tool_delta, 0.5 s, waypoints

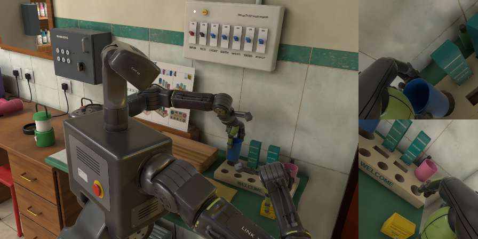R 331 614 846, 12 97 21, 48 -24 84, 96, tips 15 -12 123, 24 106 124, 6 106 125, -10 40 66, -22 39 60. L 250 576 1140, -1 100 -1, -64 -1 -77, 49, tips 15 -15 124, 24 -79 126, 6 -79 125, -10 -42 56, -22 -42 51. Base. Camera 1559, 2 39 92, 100 -4 0

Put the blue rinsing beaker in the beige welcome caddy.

R501500500t500500500i500500501m500500500l500500500 L506496511501501500485t501482497i499510499m500509498r500500500l500500500 B500500500
